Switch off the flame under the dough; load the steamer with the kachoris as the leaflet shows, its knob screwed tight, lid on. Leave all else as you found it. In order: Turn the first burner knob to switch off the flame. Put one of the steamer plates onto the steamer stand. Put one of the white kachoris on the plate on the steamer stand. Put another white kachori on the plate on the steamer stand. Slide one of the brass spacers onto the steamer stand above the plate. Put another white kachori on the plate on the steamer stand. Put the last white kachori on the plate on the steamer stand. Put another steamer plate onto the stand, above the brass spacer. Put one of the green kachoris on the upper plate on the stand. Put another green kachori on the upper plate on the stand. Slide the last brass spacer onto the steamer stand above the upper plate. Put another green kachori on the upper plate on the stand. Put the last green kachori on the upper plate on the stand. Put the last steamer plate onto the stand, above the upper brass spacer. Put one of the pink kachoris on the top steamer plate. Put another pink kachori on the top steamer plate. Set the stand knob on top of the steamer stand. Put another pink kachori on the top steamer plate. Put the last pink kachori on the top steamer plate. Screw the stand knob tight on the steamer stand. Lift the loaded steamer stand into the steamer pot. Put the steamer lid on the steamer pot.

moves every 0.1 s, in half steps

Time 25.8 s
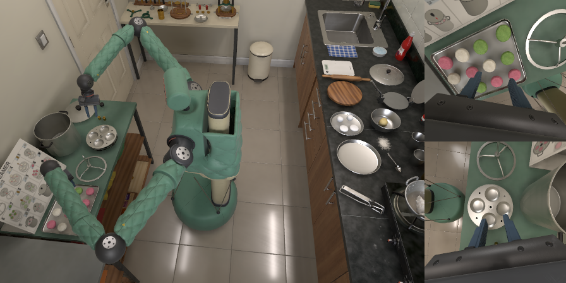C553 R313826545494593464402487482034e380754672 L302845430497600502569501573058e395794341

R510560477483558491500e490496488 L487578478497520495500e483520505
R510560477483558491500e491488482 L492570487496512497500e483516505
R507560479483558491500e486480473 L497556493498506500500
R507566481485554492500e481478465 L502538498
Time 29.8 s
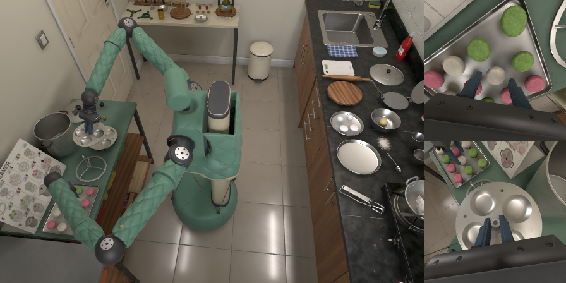C553 R313828516477587457412500547019e369743650 L300864426500600500576500565058e393798341

R491496395e444486396
R492496397e448492396
R492500399e452498399
R492506410e457504406
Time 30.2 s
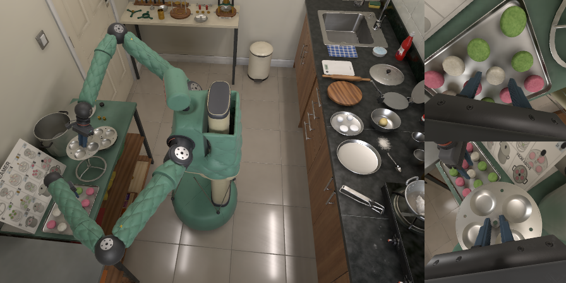C553 R310828490477587457412500547019e360738628 L300864427500600500576500565058e393798342

R496518439
R500524474
R501520496
R502510502
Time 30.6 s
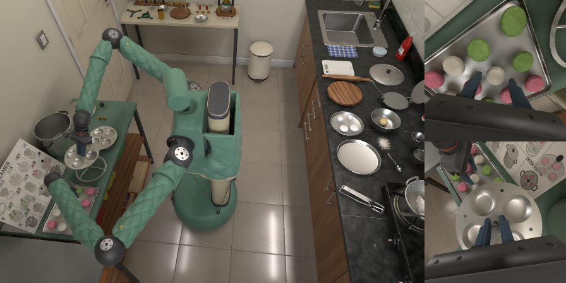C553 R309833481477587456412500547019e356739619 L300864427500600500576500565058e393798342

R502502502
hold
hold
hold
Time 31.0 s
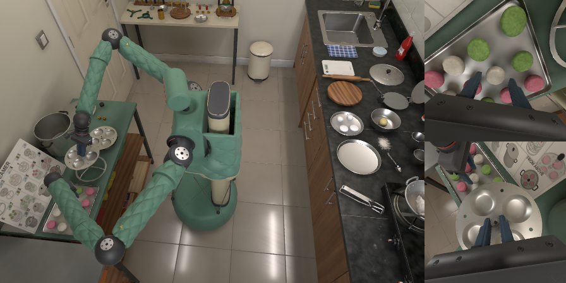C553 R309834481476587456412500547019e355739619 L300864426500600500576500565058e393798341

hold
R504500503
R504504503
R504506503
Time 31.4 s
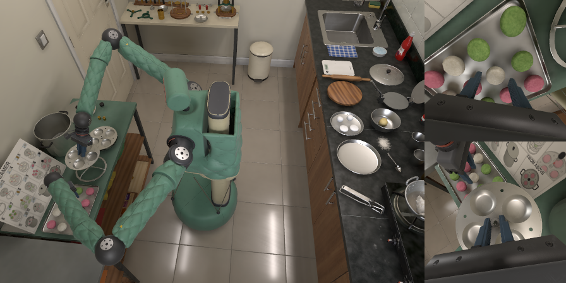C553 R309835481476587456412500547019e355740619 L300864427500600500576500565058e393798341

R502504502
hold
R504498503
R504498503
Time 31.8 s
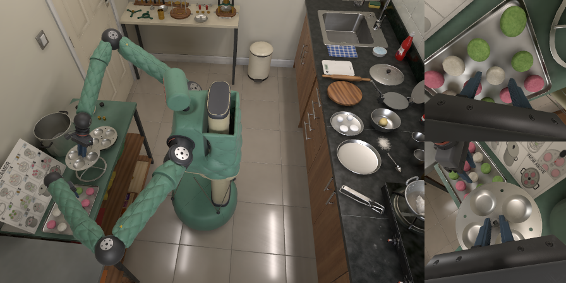C553 R309836481476587456412500547019e355740618 L300864427500600500576500565058e393798342

hold
hold
R502520500 L504510501500500500497
R502546500 L506524501
R502556502e478522476 L504524501
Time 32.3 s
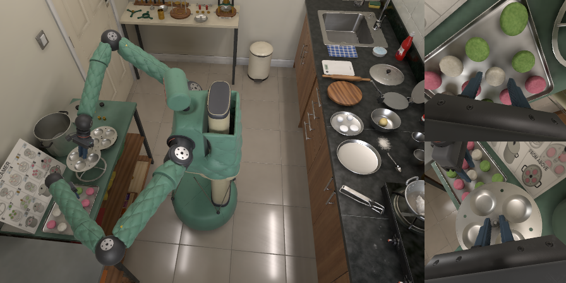C553 R309841481476587456412500547019e353741617 L301867426500600500576500565055e393799341

R502554502 L502516500500500500497
R504552503 L502508500
R506554503 L504502503500500502497
R504544503 L502498502
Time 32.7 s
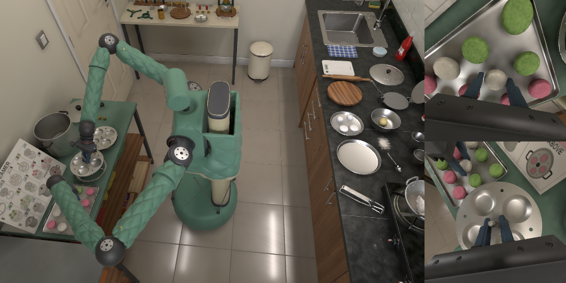C553 R309853481476587456412500547019e350744613 L301870426500600500576500565049e393800341

R504534503 L502496502500500500497
R502518502
R502508502500500500515
R502500500 L502496500500500500497
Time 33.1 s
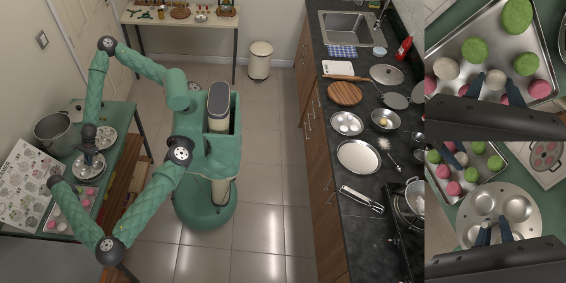C553 R309859481477587456412500547019e349746612 L301870427500600500576500565046e393800341

hold
hold
hold
hold
L502496502500500500497
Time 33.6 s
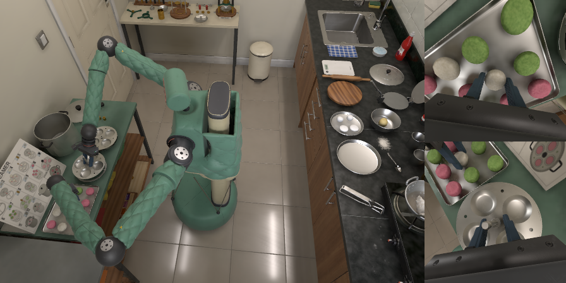C553 R309859481477587456412500547034e348746611 L301870426500600500576500565044e393800341

L502496502500500500496
hold
hold
hold
R512458524500502500500e514488525 L503450505
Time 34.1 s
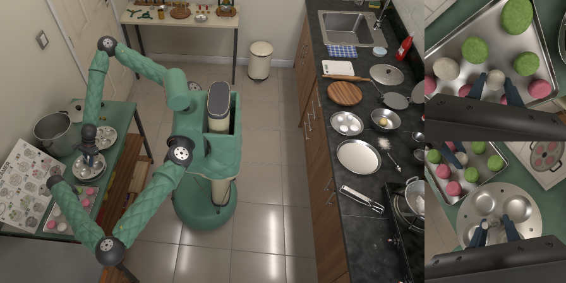C553 R309859481477587456412500547034e348746611 L301870426500600500576500565040e393800341

R522424552500504500500e535470556 L502408512
R519428580498512502500e545468572 L499410546
R510464599498520500500e542476568 L493444582
R497490607500526498500e539482561 L488478601498502500500
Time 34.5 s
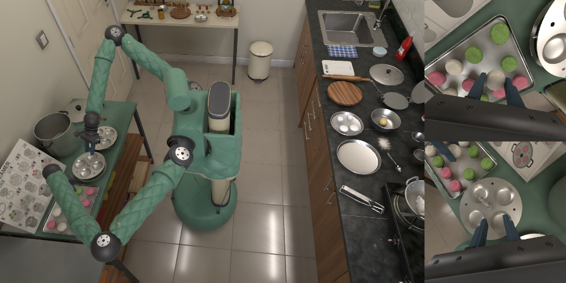C553 R313847497472586458416500555034e360737626 L300854436500600500576500565040e387794345

R493502608502530498500e537486557 L485494607
R494506611502532500500e536498563 L486500609
R496504613500532500500e528528588 L490496612
R498504613500530500500e519560606 L492494610
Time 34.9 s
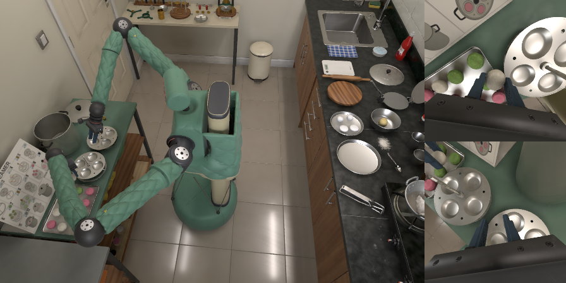C553 R310848520464587465431500572034e369737643 L296854459500600499577500564040e370787358

R496504615500530500500e521566607 L490496614
R496506613500530500500e525568597 L494498611502502500500
R496504611502530500500e532566592 L507498607
R496504609502530500500e539556583 L529496598
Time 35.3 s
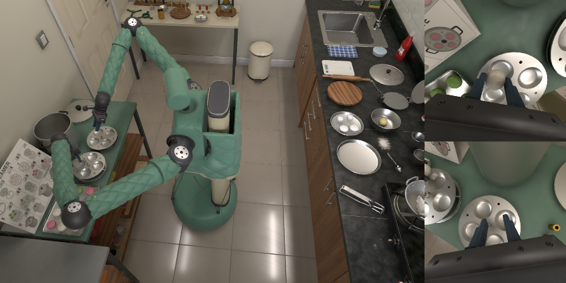C553 R309850545457587474449501586034e376750666 L295854483500600500577500564040e355782373

R496502611500532500500e543566586 L553496588
R496504611500530500500e544562576 L572498556
R496508613502530500500e547568574 L581504527500502500500
R497514603502528500500e540574565 L556510505
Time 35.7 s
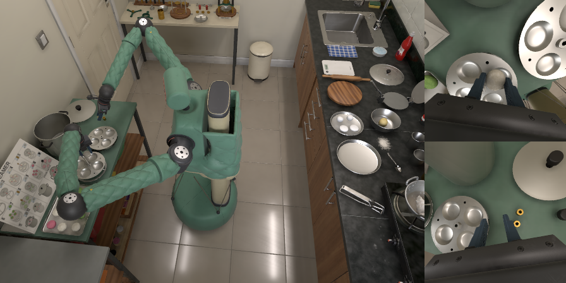C553 R308851570452587485470500595034e388763685 L309854497500600500578501563040e351779379

R498524585500524500500e531558548 L523516498
R496534550500514500500e509536522 L505512497
R498536522502508500500e491524505
R501528504e484516497
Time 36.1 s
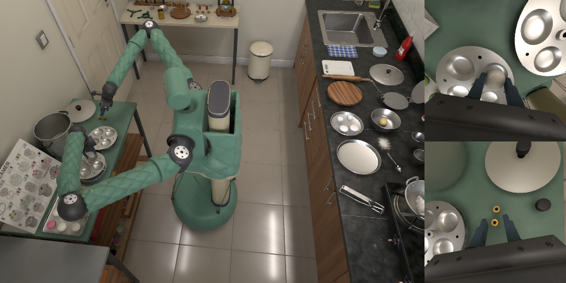C553 R307858583451587491482500598034e393772692 L311857497500600500578500563040e351780379

R502514498e485512495
R502504498e488504496
hold
hold
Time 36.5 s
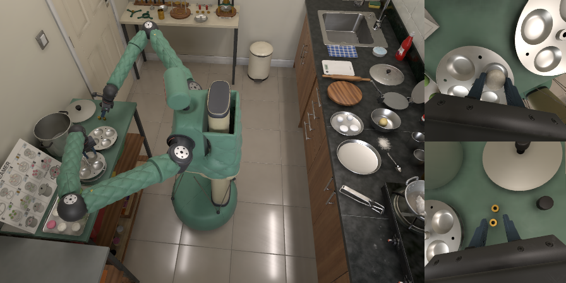C553 R307861583451587491482500598034e393773692 L312857496500600500578500563040e351780379

hold
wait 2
R501496496 L501498496
hold
hold
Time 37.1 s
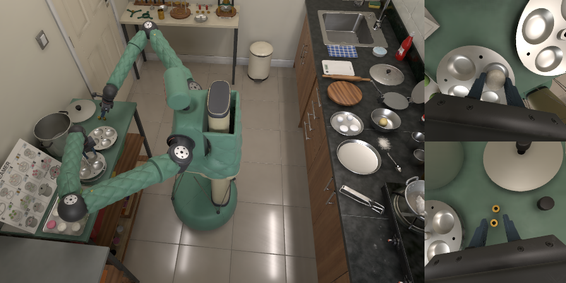C553 R307861582451587491482500598034e392773692 L311857496500600500578500563040e351780378

hold
L500508500
L500516498
L500514498
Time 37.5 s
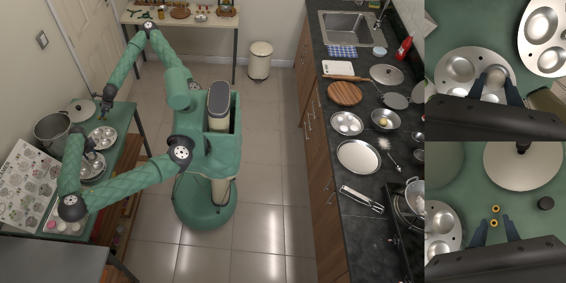C553 R307861582451587491482500598034e392773692 L311860496500600500578500563040e351781378

L500508498500500500518
hold
hold
hold
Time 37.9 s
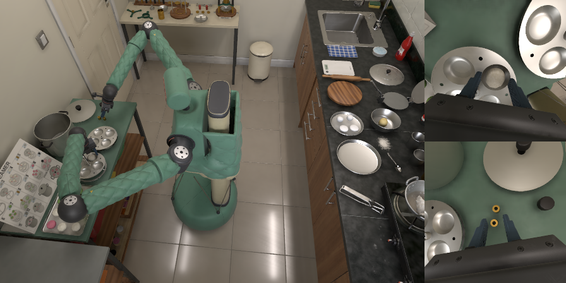C553 R307861582451587491482500598034e392773692 L311860496500600500578500563058e351782378

hold
hold
hold
hold
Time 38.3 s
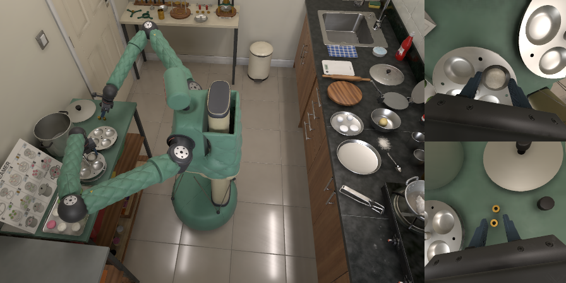C553 R307861582451587491482500598034e392773692 L311860496500600500578500563058e351782378

L481472505502500502500
L456448507504500503500e493484515
L435458485506500503500e502492500
L428484454505498505500
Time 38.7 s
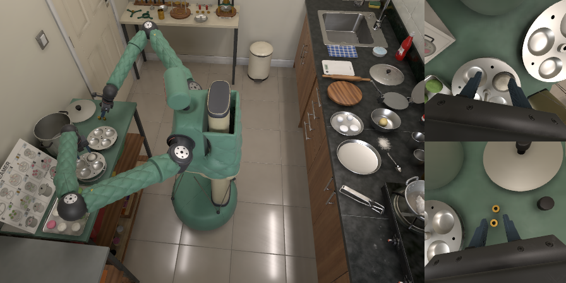C553 R307861582451587491482500598034e392773692 L300853494498600503578500563058e351779379

L438498423507498507500
L458498408507500507500
R503496496 L474496400507500507500e553528438
L482496400507500507500e556524440
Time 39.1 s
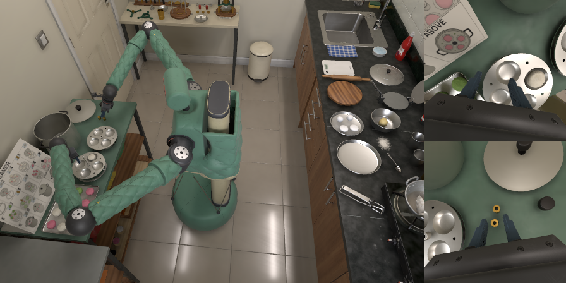C553 R307861582451587491482500598034e392773692 L292854477494600507577500563058e361785366

L484496400505498505500e558526441
L484498398505498505500e558532445
L482498398505500505500e559532447
L484496400507500505500e556530454
